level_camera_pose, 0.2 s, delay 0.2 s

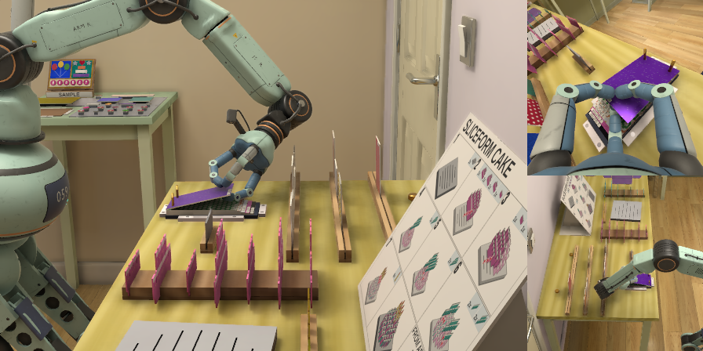R -88 410 1366, -55 45 -71, -33 66 68, 8, tips 0 -9 133, 8 4 133, -15 9 146. Base. Camera 463, -1 27 96, 100 2 0
R478603592445545429467566568008t500500500i500500500m500500500 B500500500

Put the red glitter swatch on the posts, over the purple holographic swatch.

R479603591445545429467566568007
